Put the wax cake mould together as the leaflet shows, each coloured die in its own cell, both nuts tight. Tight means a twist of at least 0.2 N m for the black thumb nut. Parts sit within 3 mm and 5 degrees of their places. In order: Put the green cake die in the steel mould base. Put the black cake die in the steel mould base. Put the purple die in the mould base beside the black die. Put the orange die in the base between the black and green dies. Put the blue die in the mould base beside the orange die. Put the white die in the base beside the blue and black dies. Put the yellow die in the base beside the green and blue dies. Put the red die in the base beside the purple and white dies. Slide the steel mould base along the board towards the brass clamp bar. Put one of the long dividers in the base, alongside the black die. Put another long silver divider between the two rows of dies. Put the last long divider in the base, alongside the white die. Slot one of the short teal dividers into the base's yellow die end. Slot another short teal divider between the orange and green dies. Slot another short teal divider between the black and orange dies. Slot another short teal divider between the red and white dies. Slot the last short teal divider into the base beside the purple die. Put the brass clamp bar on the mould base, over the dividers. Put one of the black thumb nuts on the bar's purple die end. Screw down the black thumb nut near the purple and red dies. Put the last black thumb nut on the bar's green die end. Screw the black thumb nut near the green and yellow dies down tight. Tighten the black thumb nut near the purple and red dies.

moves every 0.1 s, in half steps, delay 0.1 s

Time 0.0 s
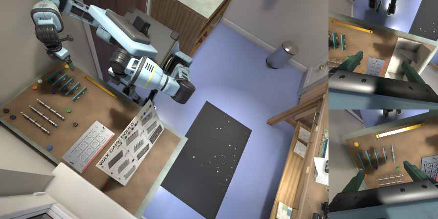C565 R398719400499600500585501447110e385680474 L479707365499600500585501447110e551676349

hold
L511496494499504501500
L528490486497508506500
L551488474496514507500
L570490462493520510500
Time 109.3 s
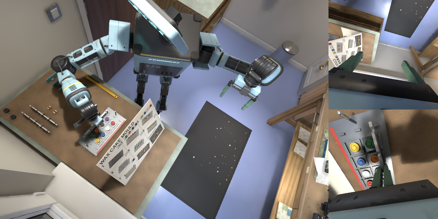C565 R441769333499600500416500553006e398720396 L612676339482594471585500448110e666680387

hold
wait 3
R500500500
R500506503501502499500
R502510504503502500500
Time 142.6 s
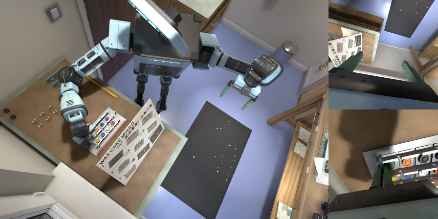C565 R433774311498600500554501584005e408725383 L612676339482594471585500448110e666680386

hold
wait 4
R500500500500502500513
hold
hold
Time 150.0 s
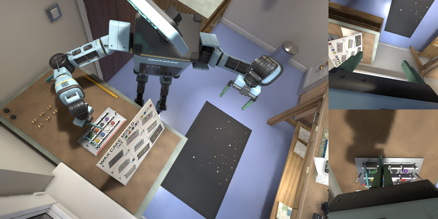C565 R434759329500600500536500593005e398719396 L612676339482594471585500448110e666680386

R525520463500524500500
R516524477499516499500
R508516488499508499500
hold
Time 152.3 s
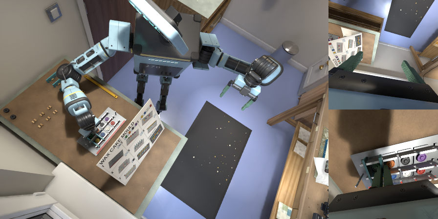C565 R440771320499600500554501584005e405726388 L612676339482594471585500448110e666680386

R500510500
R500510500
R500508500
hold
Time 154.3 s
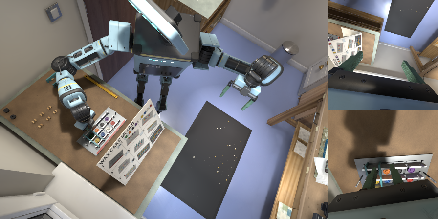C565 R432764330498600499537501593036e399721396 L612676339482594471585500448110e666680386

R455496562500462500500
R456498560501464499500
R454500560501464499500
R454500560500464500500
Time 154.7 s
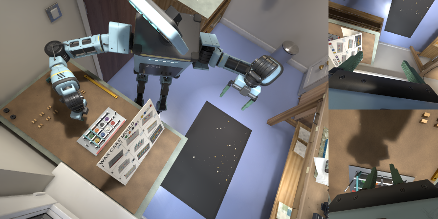C565 R422764343499600499510501600036e390711412 L612676339482594471585500448110e666680386

R454500560500464500500
R454500560500464500500
R454500560500464500500
R454498560501464501500
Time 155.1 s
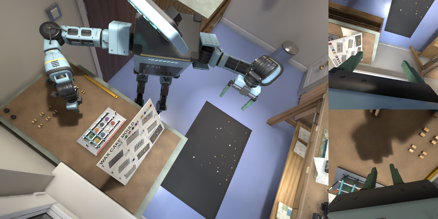C565 R412764357499600499482501598036e387694427 L612676339482594471585500448110e666680386

R452500562503464500500e510432555
R452500562501464499500e514440553
R454500560500464500500
R454500560500462500500
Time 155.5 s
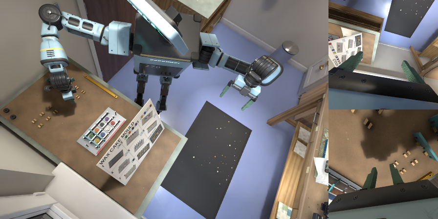C565 R401764370500600500456500590036e389679439 L612676339482594471585500448110e666680386

R454500560500462500500
R454502560500464500500
R454504560500464500500
R452506559500464500500
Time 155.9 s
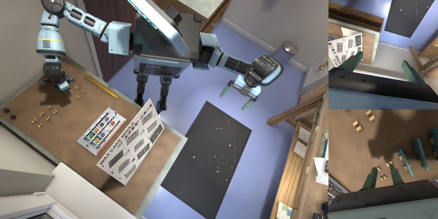C565 R391764384500600500433500574036e393668448 L612676339482594471585500448110e666680386

R455512556500464500500
R464518549500470500500
R475522534500480500500
R487520518501488501500
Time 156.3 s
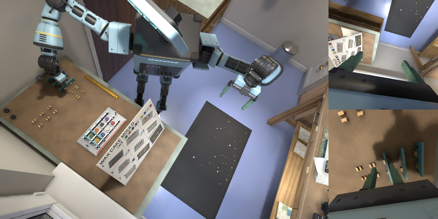C565 R383767395500600500417501556036e397665455 L612676339482594471585500448110e666680386

R495510506
hold
hold
hold
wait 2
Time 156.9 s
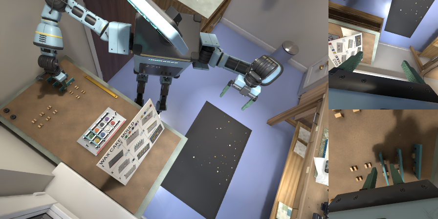C565 R381769396500600500415500553036e397665455 L612676339482594471585500448110e666680386

R501518499
R501536499499500499500
R500538500
R499528499
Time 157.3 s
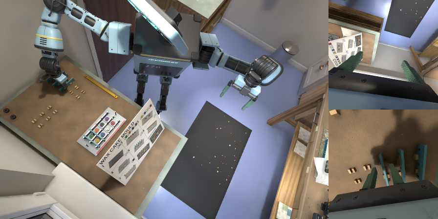C565 R382774396501600500415501553036e395667453 L612676339482594471585500448110e666680386

R500514500
hold
R500500500
R500500500500500500464
hold
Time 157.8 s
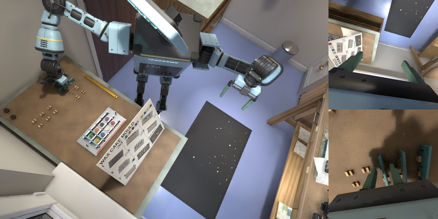C565 R382777396500600499415501553036e394668451 L612676339482594471585500448110e666680386

hold
hold
hold
hold
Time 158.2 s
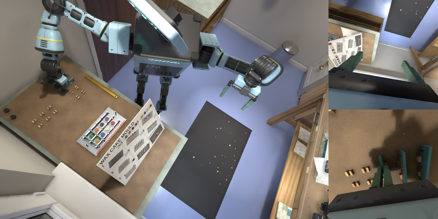C565 R382777396501600499415501553005e394668451 L612676339482594471585500448110e666680386

R500500500
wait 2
R501474499e508494515
R505448494500496500500e514484523
R524436479500486500500e512482516
R543438461500474500500
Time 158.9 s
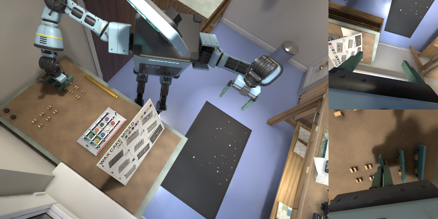C565 R384768394500600499413501549005e396666455 L612676339482594471585500448110e666680386

R555456448500468500500
R558474442500464500500
R559488440500464500500
R561494442500464500500
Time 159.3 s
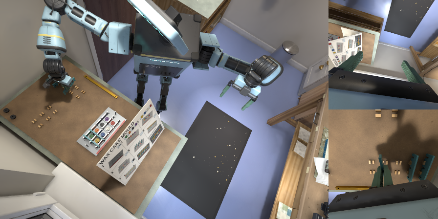C565 R394761383500600499404500528005e395666452 L612677339482594471585500448110e666680386

R561498442500464500500
R561500442500464500500
R561500442500462500500
R559500440500462500500
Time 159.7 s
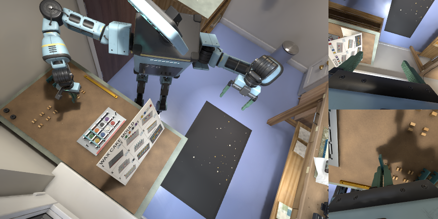C565 R408760371500600499400500501005e390675442 L612676339482594471585500448110e666680386

R559500440500464500500
R561502442500464500500
R561500442500464500500
R561500439500464500500
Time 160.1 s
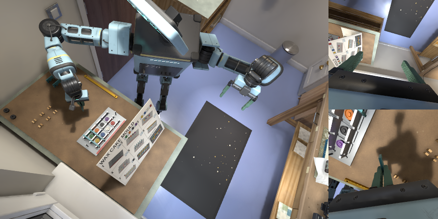C565 R421760358500600499404500473005e387692429 L612676339482594471585500448110e666680386

R559500440500464500500e518586417
R561500442500462500500e527572416
R561500442500462500500
R561502442500464500500
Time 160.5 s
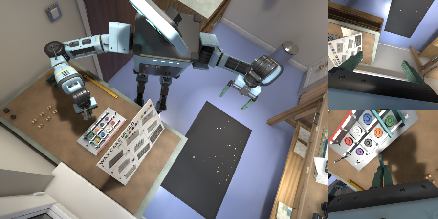C565 R434760344500600500415500447005e390711411 L612676339482594471585500448110e666680386

R561504442500464500500
R559504440500464500500
R558506442500466500500
R554508446500468500500e541510437
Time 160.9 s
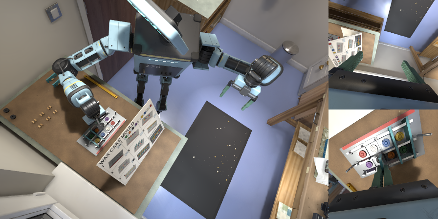C565 R447761331500600500433500426005e400721393 L612676339482594471585500448110e666680386

R540514461500476500500e526494456
R526516475499484499500
R514508488499492499500
R504504498
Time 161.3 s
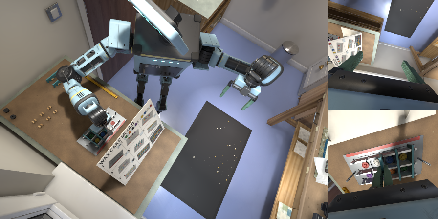C565 R455764324500600500446500416005e407722383 L612676339482594471585500448110e666680386

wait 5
R499502499
R499506499499500501500
R499508499
R499510499
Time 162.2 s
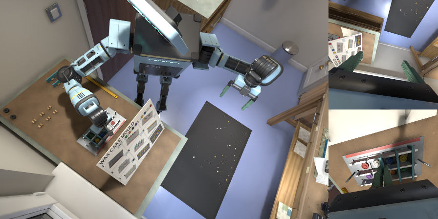C565 R455765324500600500446500416005e407723383 L612676339482594471585500448110e666680386

R499512499
R500512500
R500510500
R500510500
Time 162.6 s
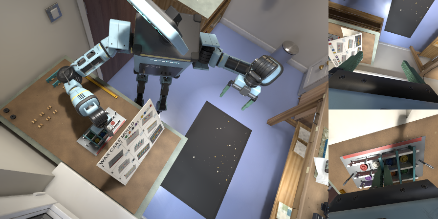C565 R455767323500600500446499416005e407724383 L612676339482594471585500448110e666680386

R500512500
R500512500
R500510500
R500510500
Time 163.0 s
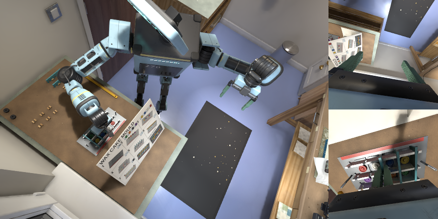C565 R455770323500600500446500416005e408725384 L612676339482594471585500448110e666680386

R500512500
R500514500
R500512500
R500510500
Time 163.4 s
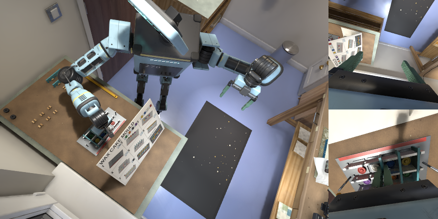C565 R455772323500600500446500416005e408725384 L612676339482594471585500448110e666680386

R500508500
hold
hold
hold
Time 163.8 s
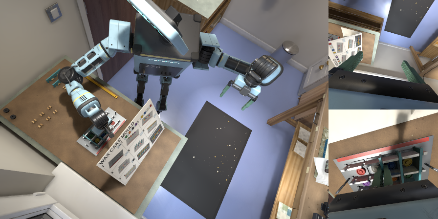C565 R455774323500600500446499416005e408726384 L612676339482594471585500448110e666680386

hold
hold
R500500500500500500513
hold
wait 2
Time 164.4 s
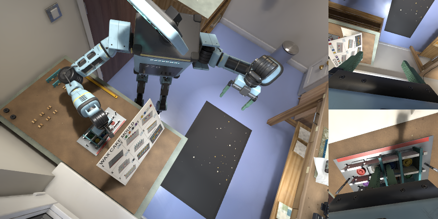C565 R455774323500600500446499416018e408726384 L612676339482594471585500448110e666680386

R497488500
R494464503500502500500
R481454518500510500518
R457462542500524500500
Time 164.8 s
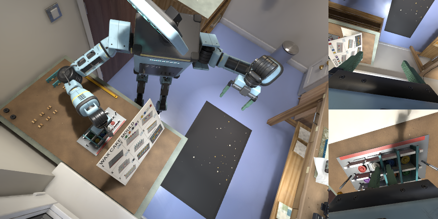C565 R454769324500600499445499417019e407725384 L612676339482594471585500448110e666680386

R438476560501532499500
R430486566501534499500
R430492566500536500500
R431496564500538500500
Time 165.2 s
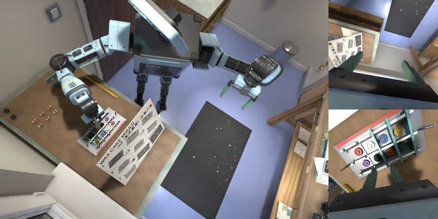C565 R441764337500600500426500432036e397718397 L612676339482594471585500448110e666680386

R431498564500536500500
R431500564501536501500
R431500564501536501500
R431500564500536500500
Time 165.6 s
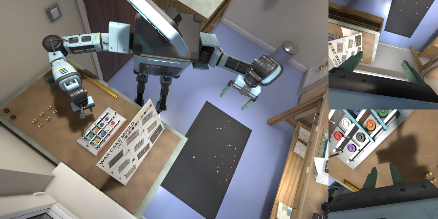C565 R426764351500600500411499455036e389706416 L612676339482594471585500448110e666680386

R431498564501536499500
R431498564501536499500
R431500564500536500500e512424567
R431500564500536500500
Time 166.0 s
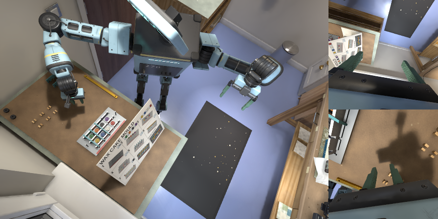C565 R410764365500600500402500481036e387686433 L612676339482594471585500448110e666680386

R430500563500536500500
R430500563500536500500
R431500564500536500500
R431500564500536500500
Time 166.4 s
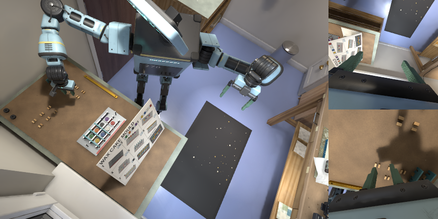C565 R395764379500600500400500509036e392673446 L612676339482594471585500448110e666680386

R431502564500536500500
R431504564500536500500e517482535
R432508563500534500500e513490530
R435512560500534500500e510494522
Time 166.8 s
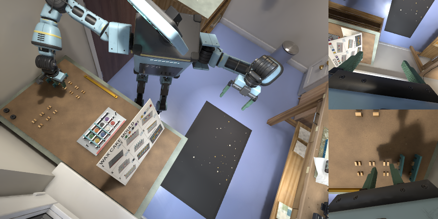C565 R380764394501600500407501536036e396666455 L612676339482594471585500448110e666680386

R444518550501528501500e505500512
R463522532501518501500
R482518516500510500500
R493508507
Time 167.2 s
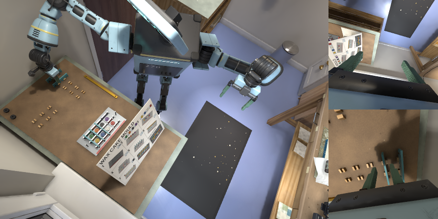C565 R370768403500600500415500552036e397666458 L612676339482594471585500448110e666680386

R499502501
R500500500
hold
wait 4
R501518501
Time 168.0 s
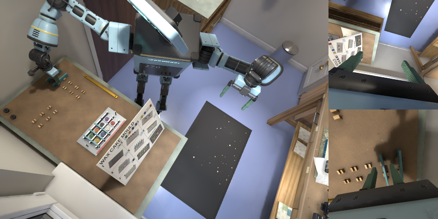C565 R369769403500600500415500553036e397666458 L612676339482594471585500448110e666680386

R503536503
R501538501
R500528500
R500514500
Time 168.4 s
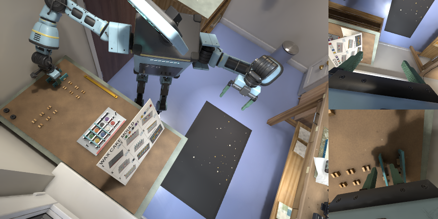C565 R370775404500600500415500553036e396668456 L612676339482594471585500448110e666680386

hold
hold
R500502500501500501464
hold
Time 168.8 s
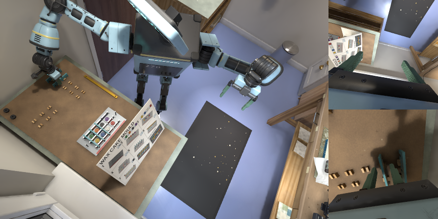C565 R370777404500600500415500553036e395669455 L612676339482594471585500448110e666680386

R501500499500500500500
hold
hold
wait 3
R500474500
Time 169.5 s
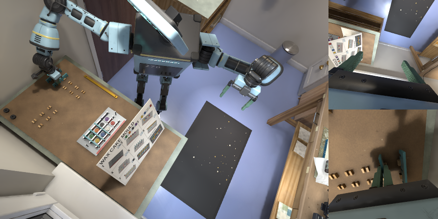C565 R370777404500600500415500553005e395669455 L612676339482594471585500448110e666680386

R506448497500498500500
R529436480500486500500
R552438461500476500500e512482514
R565454449500468500500
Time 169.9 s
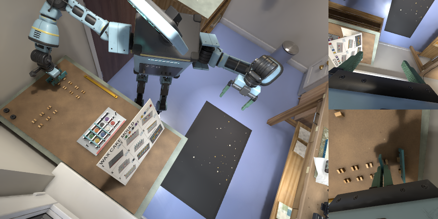C565 R372768402500600500413500549005e398665457 L612676339482594471585500448110e666680386

R571474445501464499500
R575488444501464499500
R575494441500464500500
R575496441500462500500
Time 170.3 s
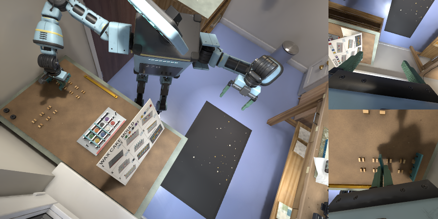C565 R388761390500600500403500525005e397664455 L612676339482594471585500448110e666680386

R576498442499462499500e477538463
R576500442499464499500
R575500441500464500500
R574500442501464499500
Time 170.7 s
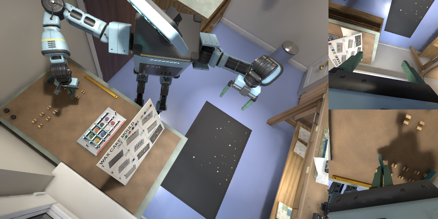C565 R404760377500600500400500497005e392672446 L612677339482594471585500448110e666680386

R574500442501464499500
R576502442500464500500
R576502442500462500500
R574500442500462500500
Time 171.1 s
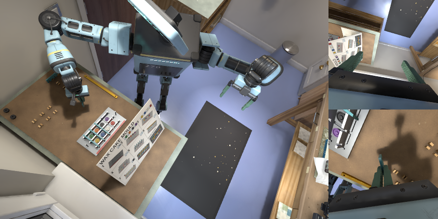C565 R421760365500600500405500470005e387687432 L612676339482594471585500448110e666680386

R574500442500464500500
R575500441500464500500e524592408
R575502441500464500500
R576502442500464500500
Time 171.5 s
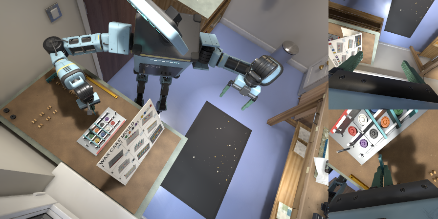C565 R437760352500600500417500445005e390710413 L612676339482594471585500448110e666680386

R575504444500464500500
R572506444499464499500
R565508449499468499500e545516430
R550514462500476500500e533502449
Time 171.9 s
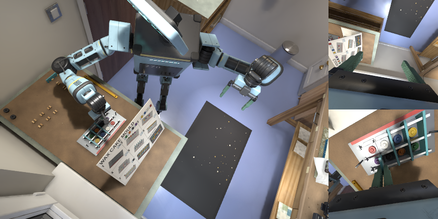C565 R453761339500600500435500424005e400722393 L612676339482594471585500448110e666680386

R531514474500484500500
R516512488499492499500
hold
hold
